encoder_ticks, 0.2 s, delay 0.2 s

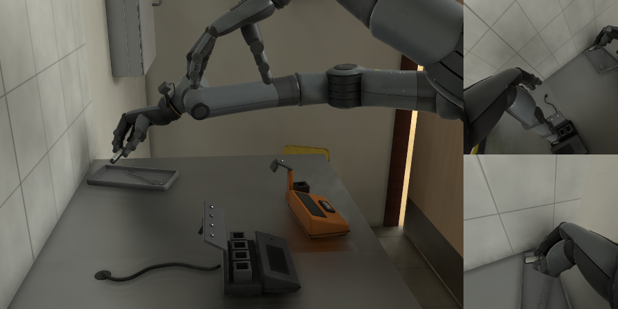R joints 72 57 -70 51 76 -31 70, 845 -409 78, 46 45 -77, 76 -65 7, 6, tips 16 33 124, 24 56 125, 6 55 124, -14 43 56. L joints 114 30 -63 58 -105 93 -129, 597 -91 311, 0 0 -100, -100 0 0, 96, tips 17 13 122, 29 -106 123, 6 -107 125, -18 -107 121. Torso joints 580. Camera 635 720 481, -4 -94 -35, -100 5 -1
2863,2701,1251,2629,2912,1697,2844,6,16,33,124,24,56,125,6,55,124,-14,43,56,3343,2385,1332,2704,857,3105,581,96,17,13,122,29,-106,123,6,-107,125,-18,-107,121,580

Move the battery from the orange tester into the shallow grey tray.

2881,2629,1252,2516,2922,1673,2863,0,18,44,121,23,49,123,6,51,122,-13,42,57,3343,2385,1332,2703,858,3105,581,96,17,13,122,29,-106,123,6,-107,125,-18,-107,121,580
